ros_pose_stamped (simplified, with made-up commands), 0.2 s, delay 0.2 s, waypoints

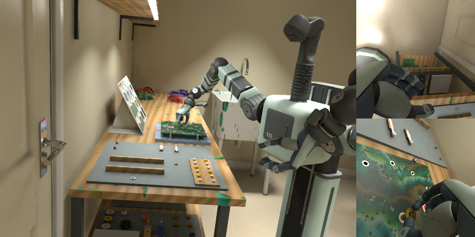R 241 -601 61, 0 3 -100, 94 34 1, 7, tips 15 24 91, 15 51 92, 5 38 54, -8 35 48. L 473 333 268, 56 -79 -24, 14 -20 97, 25, tips 12 -21 105, 18 -58 106, 4 -58 106, -10 -58 102. Base. Camera 940 853 500, -41 -88 -24, -91 40 9
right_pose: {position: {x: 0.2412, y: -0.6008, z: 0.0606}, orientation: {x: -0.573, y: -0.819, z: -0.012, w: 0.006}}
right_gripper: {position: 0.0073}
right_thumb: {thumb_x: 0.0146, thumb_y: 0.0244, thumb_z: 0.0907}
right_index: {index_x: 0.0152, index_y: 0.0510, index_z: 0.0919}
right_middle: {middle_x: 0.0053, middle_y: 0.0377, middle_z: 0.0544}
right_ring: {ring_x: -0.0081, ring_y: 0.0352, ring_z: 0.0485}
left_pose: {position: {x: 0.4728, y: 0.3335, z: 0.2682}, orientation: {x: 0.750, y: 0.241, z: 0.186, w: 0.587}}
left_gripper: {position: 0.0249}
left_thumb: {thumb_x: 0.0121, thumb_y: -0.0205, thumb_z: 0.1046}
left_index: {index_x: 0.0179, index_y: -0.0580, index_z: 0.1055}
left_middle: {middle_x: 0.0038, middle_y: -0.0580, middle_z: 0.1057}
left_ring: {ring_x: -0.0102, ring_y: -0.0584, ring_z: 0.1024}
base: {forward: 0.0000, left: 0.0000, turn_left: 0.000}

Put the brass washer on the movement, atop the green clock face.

right_pose: {position: {x: 0.2408, y: -0.6007, z: 0.0519}, orientation: {x: -0.573, y: -0.819, z: -0.011, w: 0.005}}
right_gripper: {position: 0.0000}
right_thumb: {thumb_x: 0.0154, thumb_y: 0.0281, thumb_z: 0.0892}
right_index: {index_x: 0.0159, index_y: 0.0468, index_z: 0.0901}
right_middle: {middle_x: 0.0053, middle_y: 0.0377, middle_z: 0.0543}
right_ring: {ring_x: -0.0080, ring_y: 0.0345, ring_z: 0.0492}
left_pose: {position: {x: 0.4729, y: 0.3345, z: 0.2678}, orientation: {x: 0.750, y: 0.241, z: 0.186, w: 0.588}}
left_thumb: {thumb_x: 0.0122, thumb_y: -0.0203, thumb_z: 0.1046}
left_index: {index_x: 0.0184, index_y: -0.0576, index_z: 0.1055}
left_middle: {middle_x: 0.0038, middle_y: -0.0580, middle_z: 0.1056}
left_ring: {ring_x: -0.0111, ring_y: -0.0585, ring_z: 0.1024}
base: {forward: 0.0000, left: 0.0003, turn_left: 0.000}
